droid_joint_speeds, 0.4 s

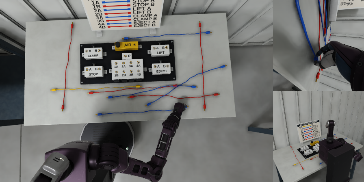R joints -39 37 38 101 18 -34 -22, 272 -591 865, 3 -72 -70, 100 3 0, 1, tips 11 30 104, 18 49 106, 5 37 55, -8 33 50, -18 33 45. Torso joints 727. Base. Camera 255 -300 2113, 11 0 -99, -4 -100 -1

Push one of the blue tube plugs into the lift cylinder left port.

[0.05, 0.22, 0.18, 0.30, 0.33, -0.54, 0.22, 1.00, 0.005, 0.007, -0.005, 0.003, -0.009, -0.006, 0.000, 0.003, -0.006, 0.000, 0.001, -0.003, -0.001, 0.003, -0.003, 0.000, 0.000, 0.000, 0.000]
